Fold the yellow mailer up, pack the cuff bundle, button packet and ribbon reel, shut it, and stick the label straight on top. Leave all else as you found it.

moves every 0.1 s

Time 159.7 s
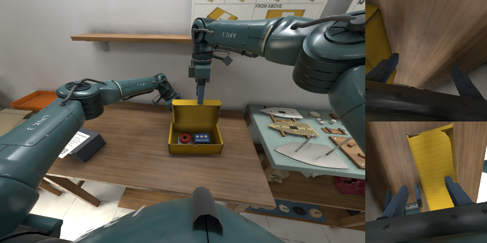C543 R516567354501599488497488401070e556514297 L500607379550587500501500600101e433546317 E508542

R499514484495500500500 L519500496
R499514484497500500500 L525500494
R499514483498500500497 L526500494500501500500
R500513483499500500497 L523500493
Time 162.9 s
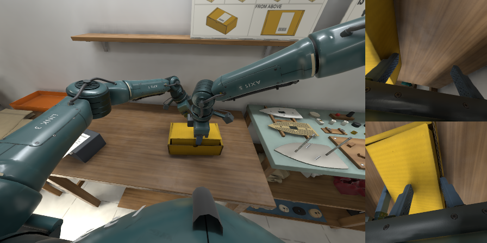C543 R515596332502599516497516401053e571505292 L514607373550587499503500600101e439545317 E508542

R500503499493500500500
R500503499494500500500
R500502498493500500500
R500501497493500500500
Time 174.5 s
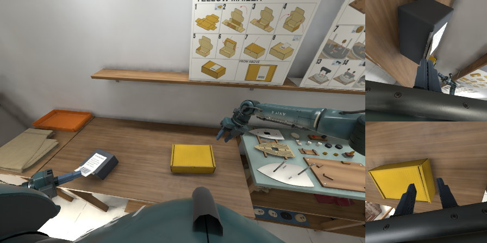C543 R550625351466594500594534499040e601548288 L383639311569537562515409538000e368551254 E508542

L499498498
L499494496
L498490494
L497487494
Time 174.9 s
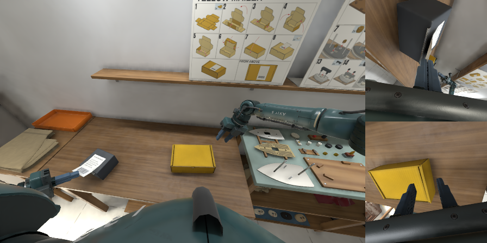C543 R550625351466594500594534499040e601548288 L382636310568538562515409539000e367548252 E508542

L497485493
R500500500 L497483491
L497483489
L496483489
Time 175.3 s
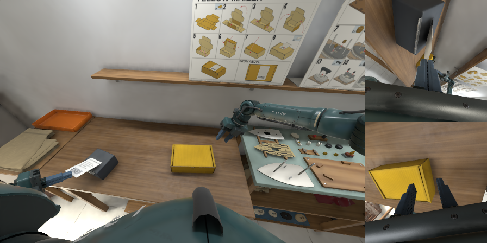C543 R550625351466594500594534499040e601548288 L381629306568538562515409539000e367542248 E508542

L495484488
L496484488
L503486489
L513488493500499500500e500487487
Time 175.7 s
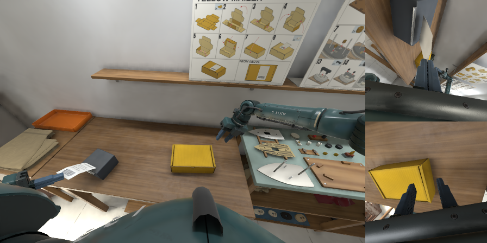C543 R550625351466594500594534499040e602547288 L380623301568538562515409539000e367535244 E508542

L527493501500498500500
L539497508500497500500
L544500510500497499500
L545499510500497499500
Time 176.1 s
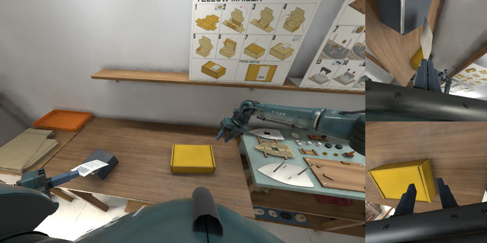C543 R550626351466594500594534499040e601548288 L397622304566538565513409540000e367532240 E508542

L545499510500497500500
L544499511500497500500
L545500511500497500500
L545500510500496500500
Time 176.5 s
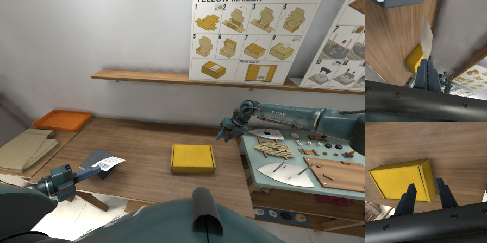C543 R550626351466594500594534499040e601548288 L416622309562538568511409541000e367533241 E508542

L544499510500496500500
L544499510500497500500
L545500511500497500500
L544500511500497500500
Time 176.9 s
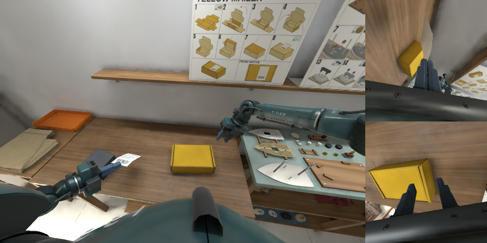C543 R550626351466594500594534499040e601548288 L435621313559538571508409541000e366540246 E508542

L544500510500497500500
L545500510500496501500
L544500511500496501500
L544500510500497500500e512528534
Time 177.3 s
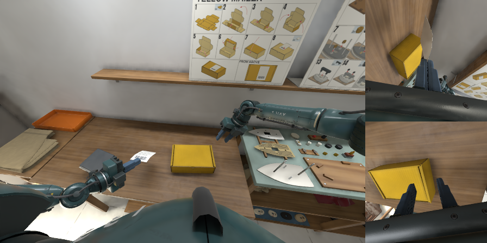C543 R550626351466594500594534499040e601548288 L455621318556538574507409542000e369551257 E508542

L544499510500497500500e517528538
L544500511500496501500e522530540
L545500510499496500500e528530541
L544500510500496500500
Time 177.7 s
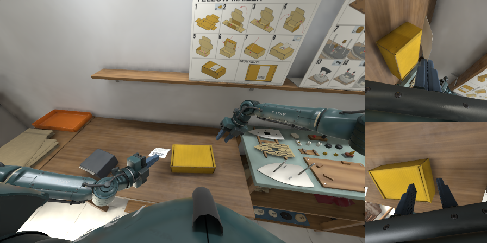C543 R550625351466594500594534499040e601548288 L474621322552538577504409542000e378563274 E508542

L544500510500497500500
L544500510500497500500
L545499511500497500500
L545499510500496500500
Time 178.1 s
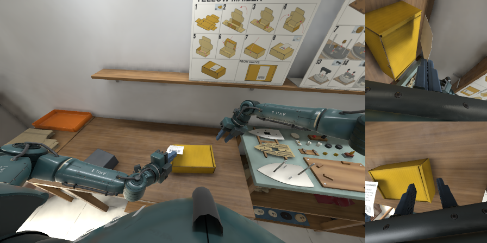C543 R550625351466594500594534499040e601548288 L493621327548538579503409542000e393575289 E508542

L544499510500496500500e547515530
L544500509499497500500e553503534
L545499510500497500500e554498532
L541499509500497500500e550498524
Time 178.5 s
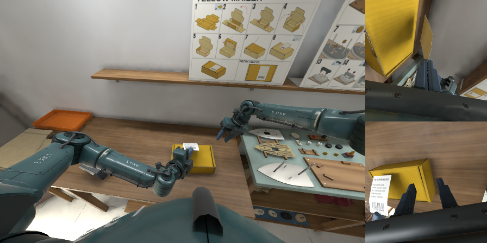C543 R550625351466594500594534499040e601547288 L512621332544538581501409542000e415578302 E508542

L526499505e532498513
L509500502
hold
hold
